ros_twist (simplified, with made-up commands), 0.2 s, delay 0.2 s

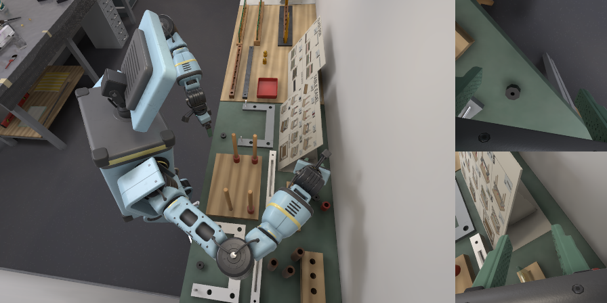R 569 -399 250, 60 42 -68, 56 -83 0, 47. L 311 80 132, 0 0 -100, -1 100 0, 110. Base. Camera 141 -664 1084, 18 50 -85, 88 -47 -9

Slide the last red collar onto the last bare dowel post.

right_twist: {linear: {x: -0.030, y: -0.199, z: -0.196}, angular: {x: 0.02, y: 0.01, z: -0.03}}
right_gripper: {position: 0.047}
left_twist: {linear: {x: 0.000, y: 0.000, z: 0.000}, angular: {x: 0.00, y: 0.00, z: 0.00}}
left_gripper: {position: 0.110}
cmd_vel: {linear: {x: 0.000, y: 0.000}, angular: {z: 0.00}}
